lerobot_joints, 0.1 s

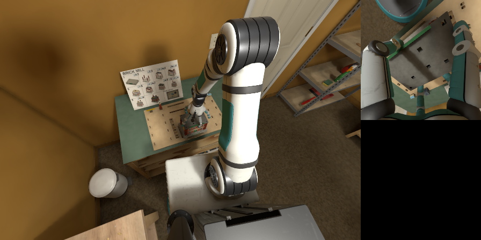R joints 0 28 127 1 25 -10, 467 6 149, 0 0 -100, 98 18 0, 116, tips 0 -68 147, 97 -32 141, 38 53 147, -39 52 147, -89 -29 145. Torso joints 830. Base. Camera 9 177 920, 50 -8 -86, -16 -99 0
{"j1.pos": -0.4, "j2.pos": 27.8, "j3.pos": 127.1, "j4.pos": 0.8, "j5.pos": 25.0, "j6.pos": -10.4, "grip.pos": 73, "thumb_x.pos": 0.0, "thumb_y.pos": -67.9, "thumb_z.pos": 146.8, "index_x.pos": 96.8, "index_y.pos": -31.5, "index_z.pos": 141.5, "middle_x.pos": 37.7, "middle_y.pos": 53.0, "middle_z.pos": 146.6, "ring_x.pos": -39.0, "ring_y.pos": 51.9, "ring_z.pos": 146.6, "little_x.pos": -88.8, "little_y.pos": -28.6, "little_z.pos": 145.1, "t1.pos": 829.5, "forward.pos": 0.0, "left.pos": 0.0, "turn_left.pos": 0.0}

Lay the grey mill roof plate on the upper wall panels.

{"j1.pos": -0.1, "j2.pos": 28.4, "j3.pos": 127.1, "j4.pos": 1.9, "j5.pos": 24.5, "j6.pos": -12.3, "grip.pos": 64, "thumb_x.pos": 0.0, "thumb_y.pos": -50.2, "thumb_z.pos": 145.9, "index_x.pos": 92.0, "index_y.pos": -29.7, "index_z.pos": 144.3, "middle_x.pos": 34.0, "middle_y.pos": 39.5, "middle_z.pos": 145.8, "ring_x.pos": -32.7, "ring_y.pos": 37.6, "ring_z.pos": 145.8, "little_x.pos": -88.8, "little_y.pos": -28.5, "little_z.pos": 145.1, "t1.pos": 829.6, "forward.pos": 0.0, "left.pos": 0.1, "turn_left.pos": 0.0}
